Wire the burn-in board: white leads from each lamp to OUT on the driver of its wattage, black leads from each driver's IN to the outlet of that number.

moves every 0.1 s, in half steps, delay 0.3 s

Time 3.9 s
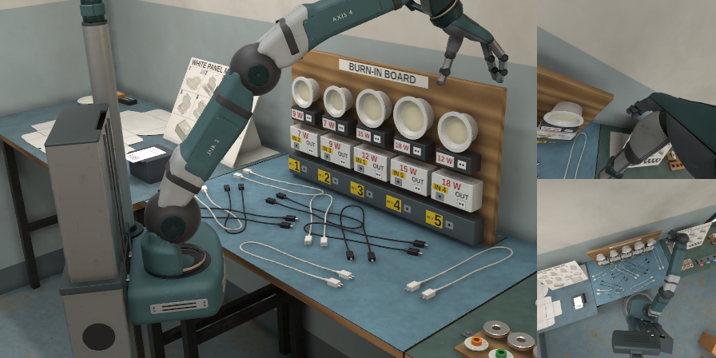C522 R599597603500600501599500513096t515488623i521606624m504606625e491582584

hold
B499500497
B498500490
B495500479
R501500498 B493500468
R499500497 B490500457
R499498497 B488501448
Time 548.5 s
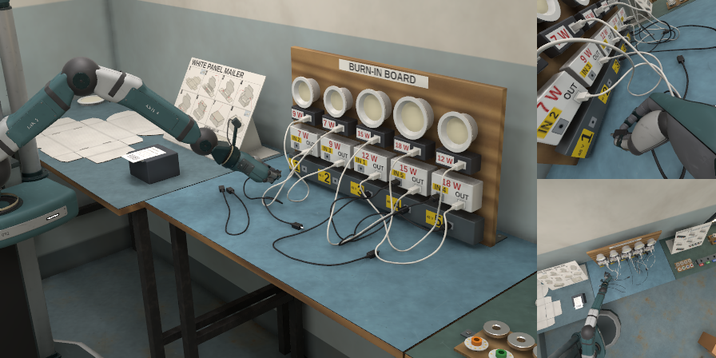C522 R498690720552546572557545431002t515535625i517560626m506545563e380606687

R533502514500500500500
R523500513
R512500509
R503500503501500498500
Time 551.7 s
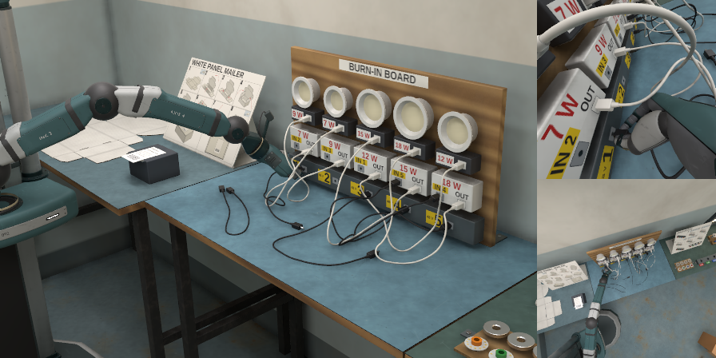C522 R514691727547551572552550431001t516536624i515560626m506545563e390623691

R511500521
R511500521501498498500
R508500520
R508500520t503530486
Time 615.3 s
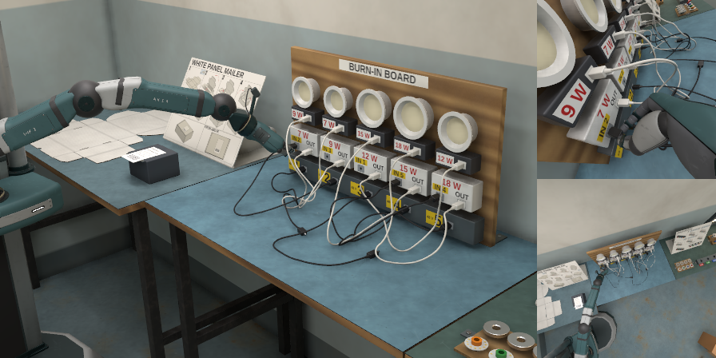C522 R507675733548553570556543429000t511538623i516560626m506544566e377624701

Rt505507499i502489497m500500497
Rt505505499i501491497
Rt505503500i501493498
Rt504502500i500494499
Rt505501500i501495499m500500501
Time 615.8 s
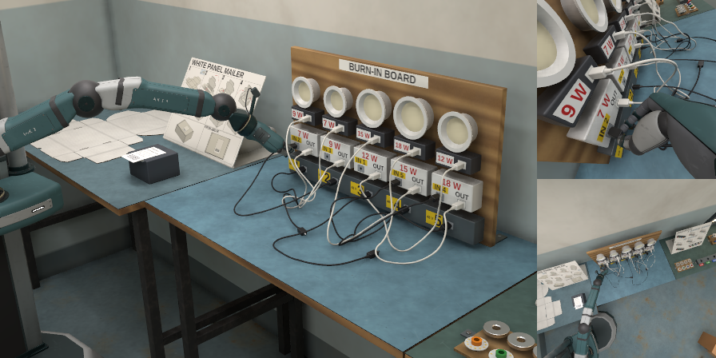C522 R507675733548553570556543429000t511538623i516559626m506544568e377624701

Ri501496499m500500503
R507502505500500500500m500500504
Rt504501501
R508500503i500496499m500500503
hold
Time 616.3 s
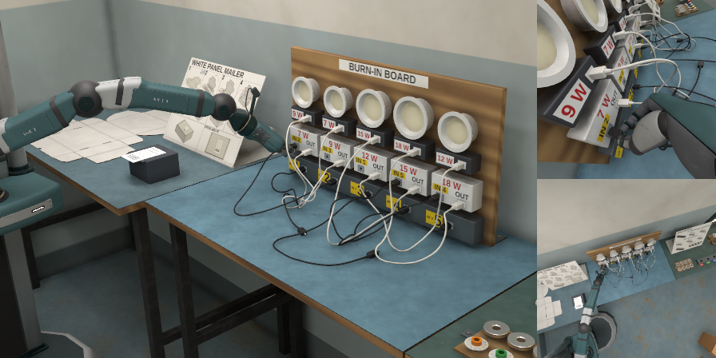C522 R507675733548553570556543429000t511538623i516560626m506544567e377624701

R509502503t505500500
Rt506501500m500500501
R508504503
hold
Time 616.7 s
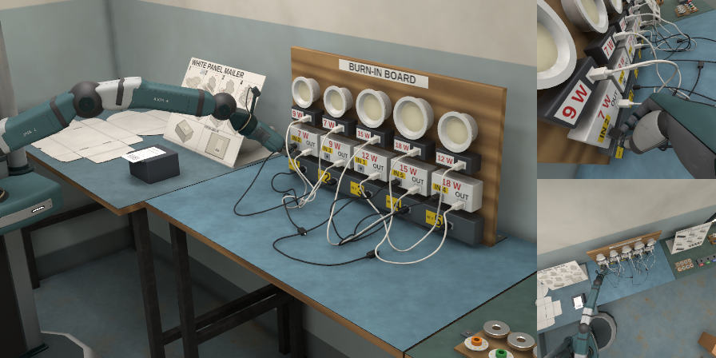C522 R507675733548553570556543429000t509538624i515560626m507544571e378624701

Rm500500501
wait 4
R502502501t506500500i500497499
R497502497t506497501i500500499m500500501
Rt506493501i500504500
Rt505493501i500505500m500500501
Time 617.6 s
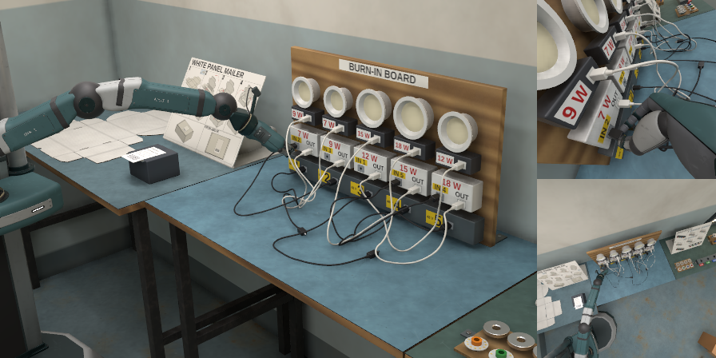C522 R507675733548553570556543429000t509537624i516559626m507544573e378625701

R500500500t504493501
Rt502496500i500503499
Rt500499500i499501500
hold
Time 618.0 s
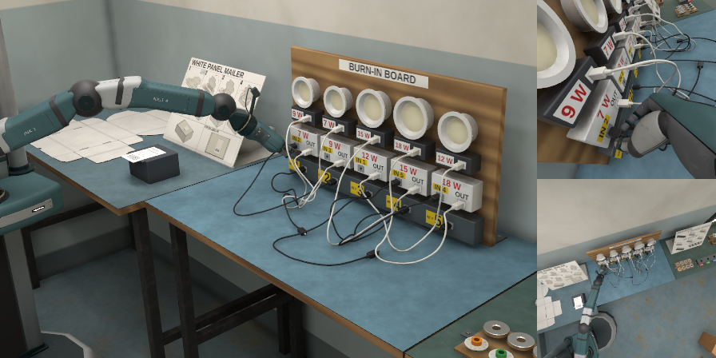C522 R507675733548553570556543429008t515531625i516563626m507544574e377623701

hold
hold
hold
hold
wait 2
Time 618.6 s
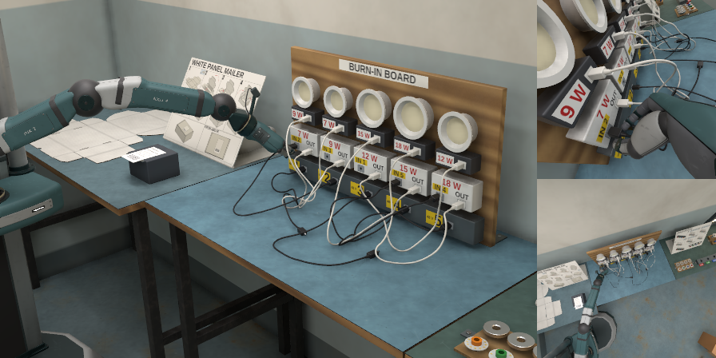C522 R507675733548553570556543429010t515529625i515565626m507544574e377623701

hold
R497500497
R494500493
R490500492500502500500
R490500492
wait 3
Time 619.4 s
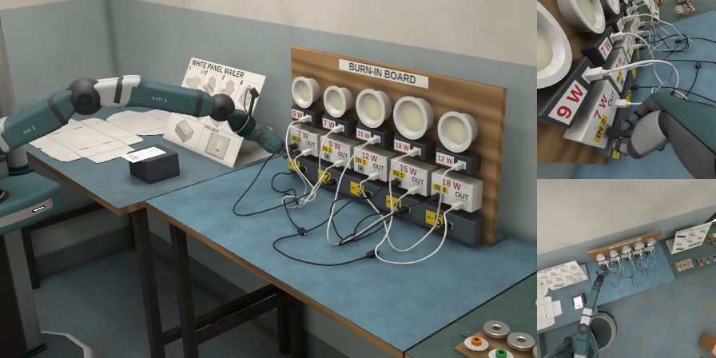C522 R506675732548553570556543429010t515529625i515565626m507544574e376621700

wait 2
Rt500506500i501493500
hold
Rt500504499i501496499
Rt500508497i501491497m500500499
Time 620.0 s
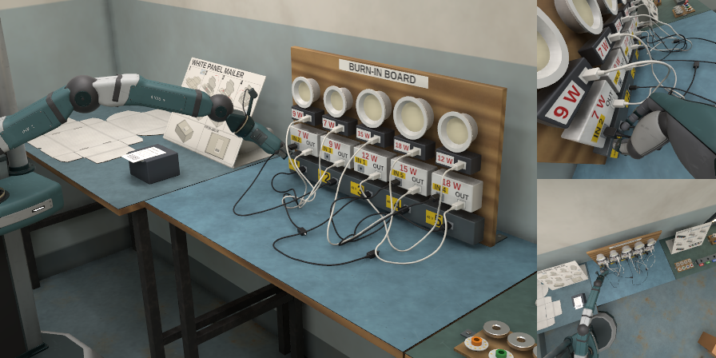C522 R505675731549553570556543429010t515529625i515565626m507544574e376620700

Rt500502500i500499500m500500501
hold
R502498501t500498501i500501501
R503498503i500501500
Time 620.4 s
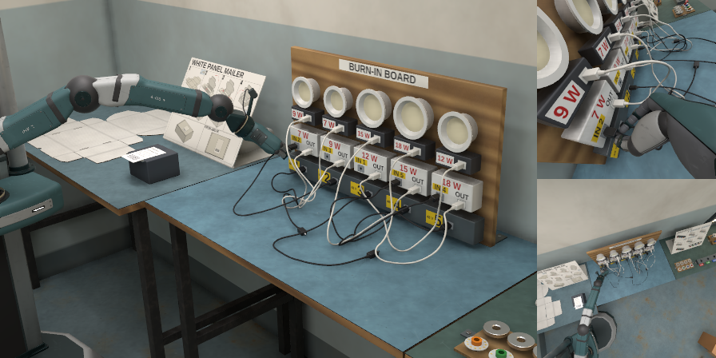C522 R505675731549553570556543429000t515537623i516555624m507544573e376620700

R506500507
R505500508500498500500
R506498507
R507498509
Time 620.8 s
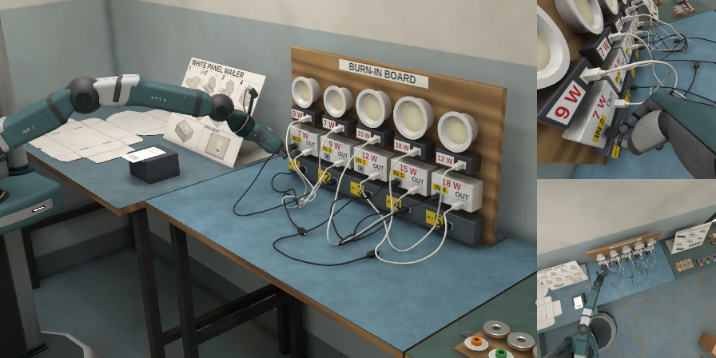C522 R506675732548553570556543429000t515536624i516557625m507544575e376621700

R508498512
hold
R506498513i500498500
R507500515
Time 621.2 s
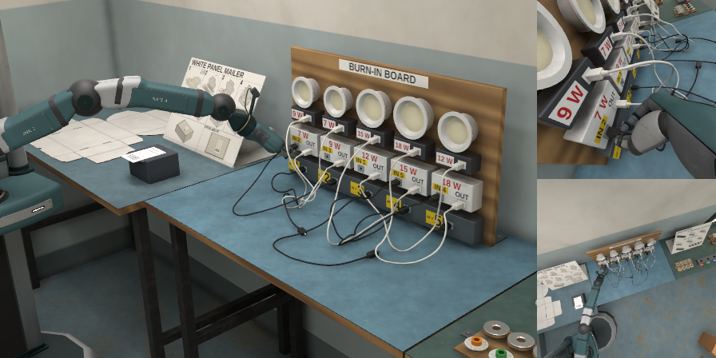C522 R507675732548553570556543429001t515536624i516559626m507544575e377623701

hold
R505500515i501497499
hold
hold
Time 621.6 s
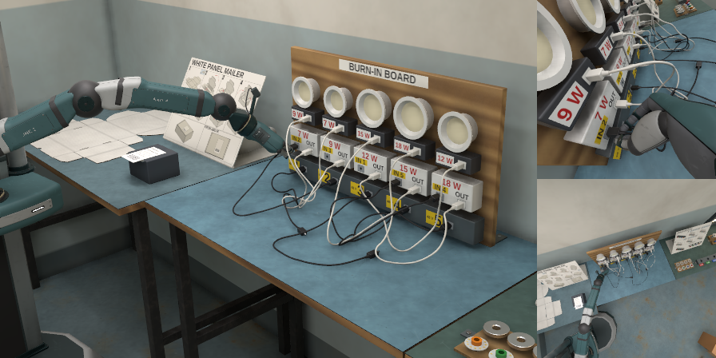C522 R507675732548553570555543429001t515536624i516559626m507544575e377624701

Ri500498500
R506498513t500505499i501495499m500499498
Rt501509497i502490497m500500497
Rt501511497i502489496m500500497
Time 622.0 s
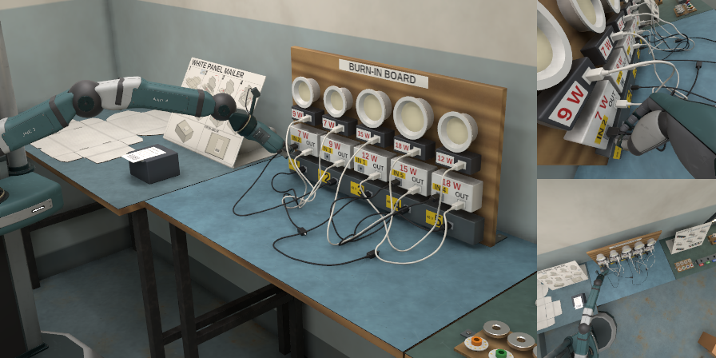C522 R507675732548553570555543429001t515536624i516559625m507544575e377624701

Rt501504499i501494498m500500497
Rt501503499i501495498m500500497
Rt501504499i501493498m500500497
R504498512t501502499i501495498
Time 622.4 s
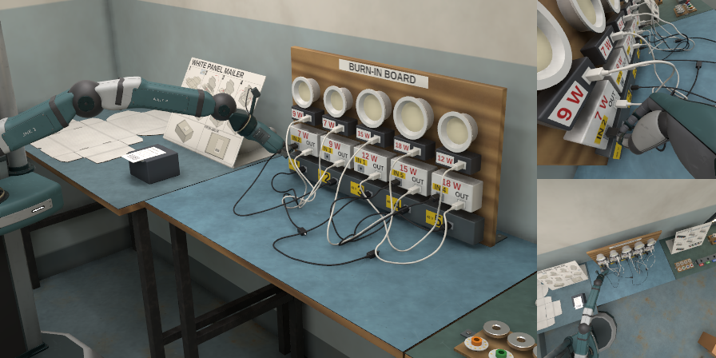C522 R507675732548554570555543429000t515541623i516556625m507544572e377624701

R500498506t501495501i500501500m500500501
R497498501t500488501i499508500m500499504
R494496498501500498500t500486502i499510501
R491494490t500489501i499510501m499499503
R488490485500502500500m499500502
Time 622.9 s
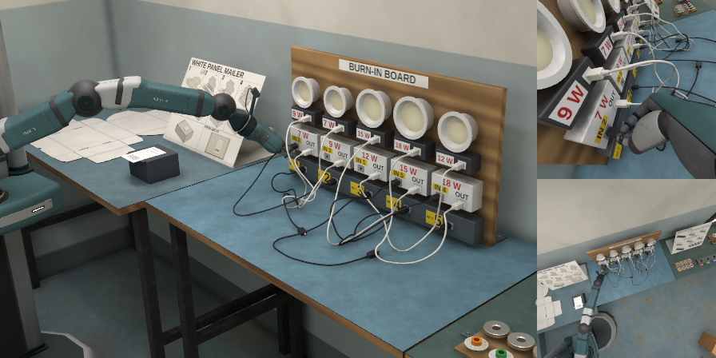C522 R507675732548553570556543429000t515540623i516557625m507544569e377623701

R481482476500502500500i500502500
R469474467500504500500
R450458458500504500500
R427442454500506500500
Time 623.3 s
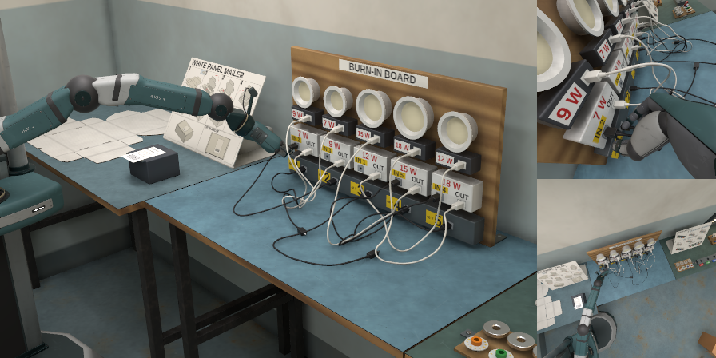C522 R505674731549553569556543429014t515527624i515568625m506543574e375620700

R418420461500506504500
R425394477505508510500
R433390492512516530500
R426410504520530554500
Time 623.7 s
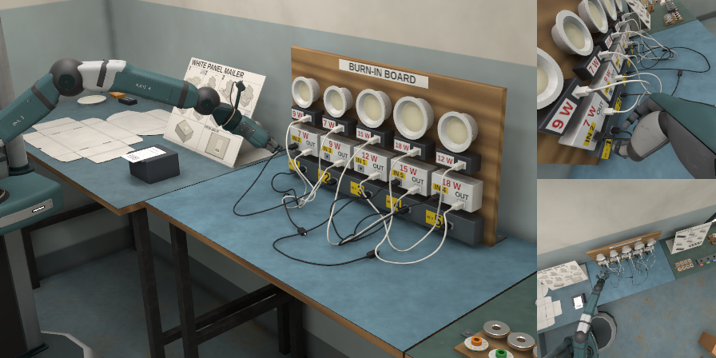C522 R496666722551553568553542427015t515526624i515568625m506543574e366605696

R418456514524544573500
R412514519519552580500
R431540515510544566500
R462528510503522537500
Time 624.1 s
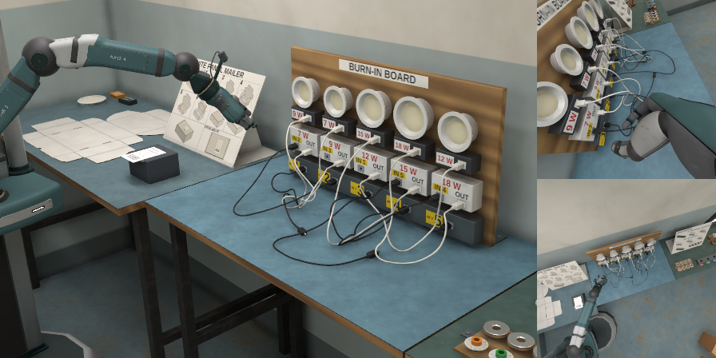C522 R480647719549557566534557426015t515526624i515568625m506543574e355593694

R488508504500506513500
hold
hold
B502500500
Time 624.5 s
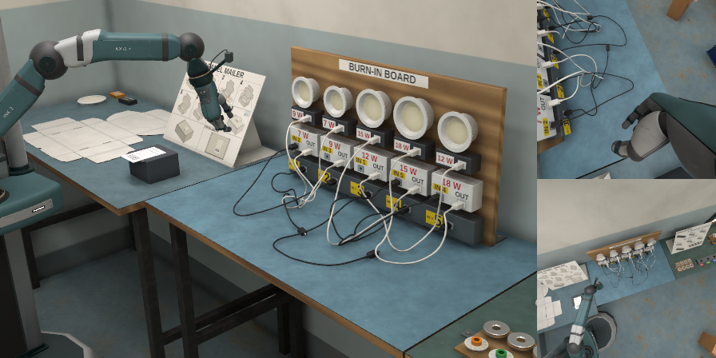C522 R467650721540570559486569429015t515526624i515568625m506543574e358597697

B508500500
B517500500
B527500500
B536500499
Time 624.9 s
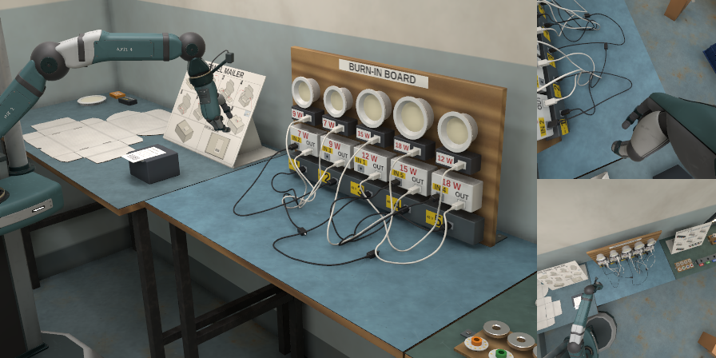C522 R466651721540570559485568428015t515526624i515568625m506543574e359597697

B545500499
B552500499
B559500500
B564500500
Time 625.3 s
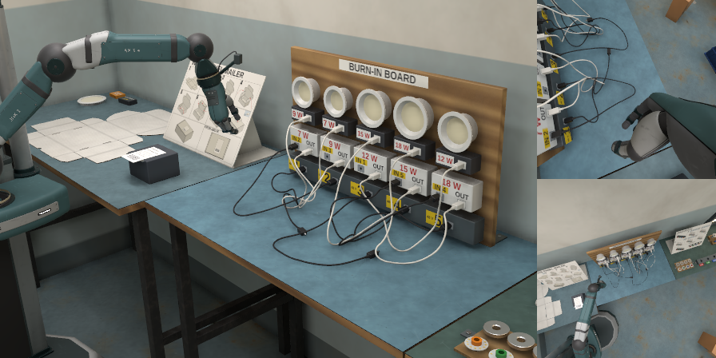C522 R473651715540570559485568428015t515526624i515568625m506543574e366597690

B568500500
B571500500
B573500501
B574500501
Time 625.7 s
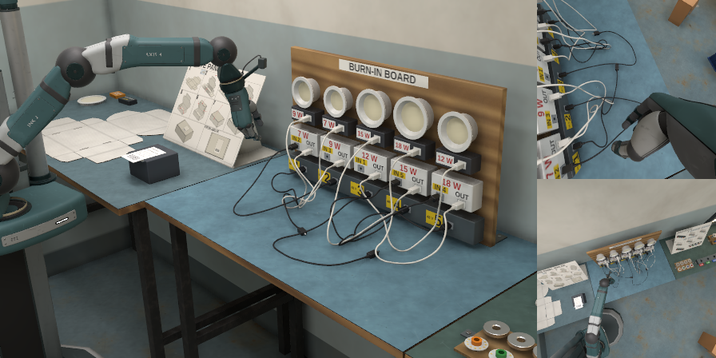C522 R490651698540570559485568428015t515526624i515568625m506543574e383597674

B574500501
B571500500
B567500500
B563500500
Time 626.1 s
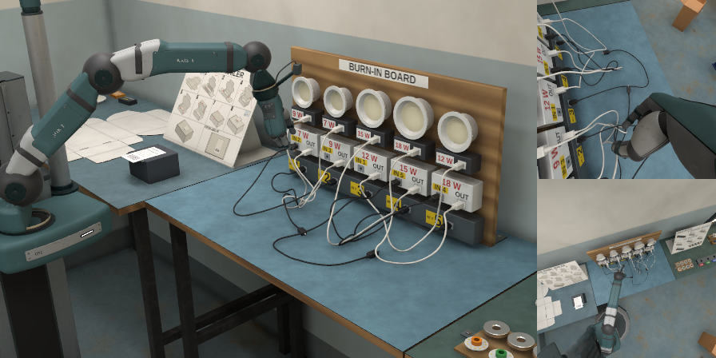C522 R509651680539570559485568428015t515526624i515568625m506543574e404597653

B558500501
B551500501
B543500500
B535500500
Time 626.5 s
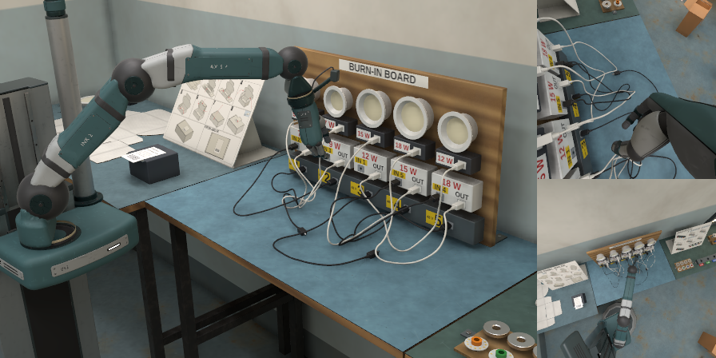C522 R530651660539570559485568428015t515526624i515568625m506543574e424597634

B526500500
B516500500
B507500500
hold
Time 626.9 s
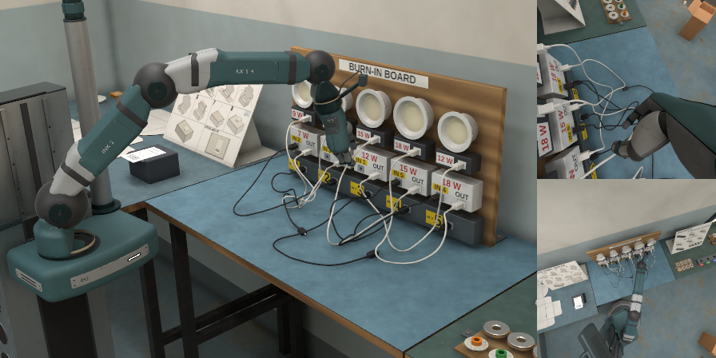C522 R545651645539570559485568428015t515526624i515568625m506543574e438597621

hold
hold
hold
R444510490499522525500
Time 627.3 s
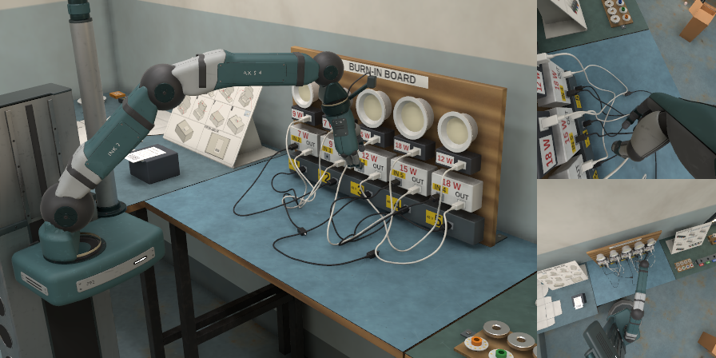C522 R548651642539570559485568428015t515526624i515568625m506543574e441597618

R392524481496542550500
R373544487491554565500
R386568498481554568500
R411600516475550568500
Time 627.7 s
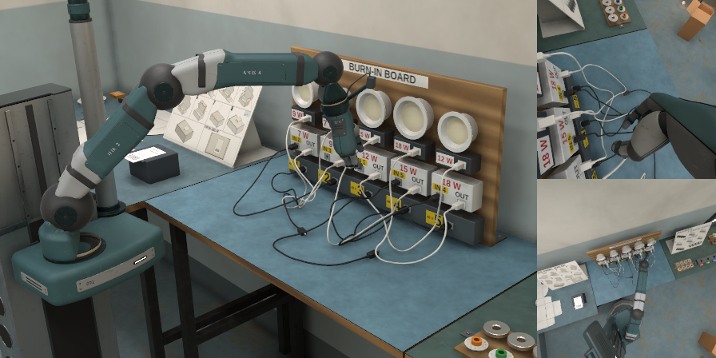C522 R547651642539571559484568429015t515526624i515568625m506543574e440596618

R433618531468542563500
R457630542465534555500
R475628544464528546500
R487584529477516528500
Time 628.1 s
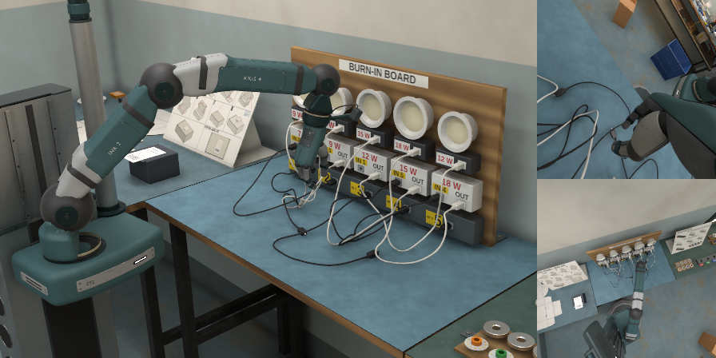C522 R523662639523589539433544440015t515526624i515568625m506543574e442599621

R494534511
R496502499499500502500
hold
hold
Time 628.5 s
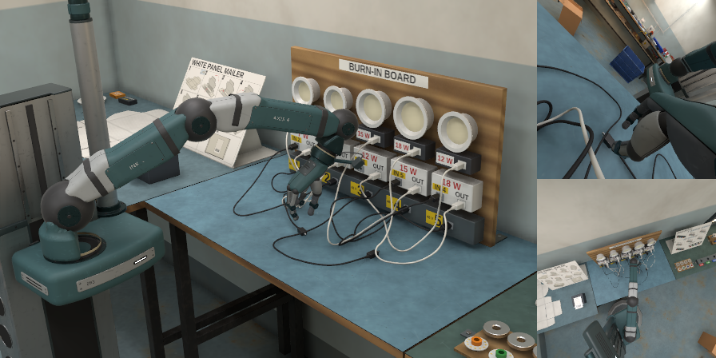C522 R513689647494599513412501453015t515526624i515568625m506543574e456621631

hold
hold
hold
R499522502
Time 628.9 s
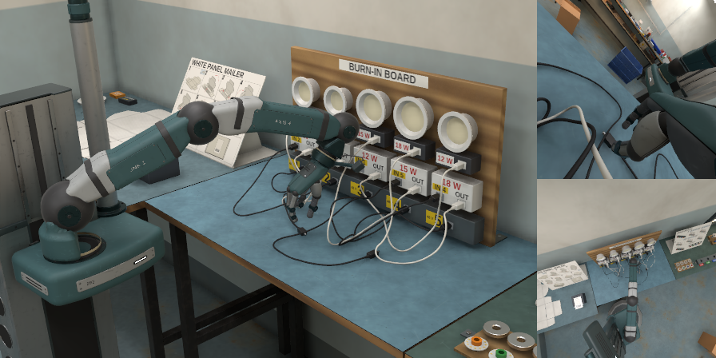C522 R513690647493599512412500453015t515526624i515568625m506543574e456622631

R498544506
R497552508500498500500
R497540503
R497522501
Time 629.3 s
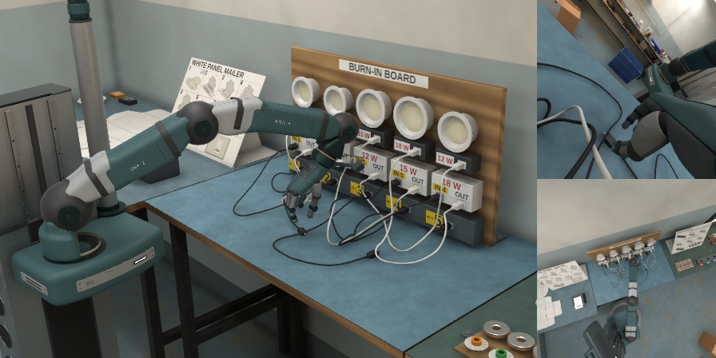C522 R513690647493599512412500453015t515526624i515568625m506543574e456622631

hold
R500502500
hold
Ri499499500
